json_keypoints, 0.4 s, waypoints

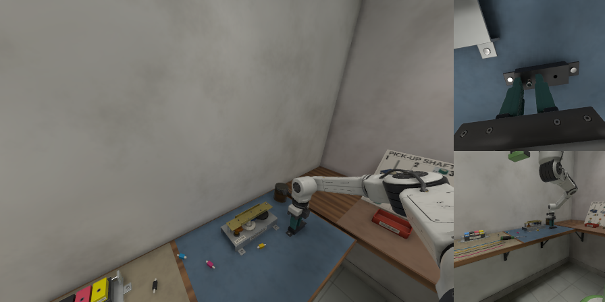R 518 -529 921, -1 -1 -100, -37 -93 1, 22. Base. Camera 493 117 1531, 51 -78 -37, -84 -55 0
{"arm": {"points": [518.5, -528.1, 1040.8, 525.7, -509.0, 920.6, 509.9, -548.4, 920.9]}, "base": [0.0, 0.0, 0.000]}

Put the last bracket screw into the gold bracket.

{"arm": {"points": [518.7, -528.5, 1040.6, 522.2, -518.7, 920.5, 514.0, -539.4, 920.7]}}
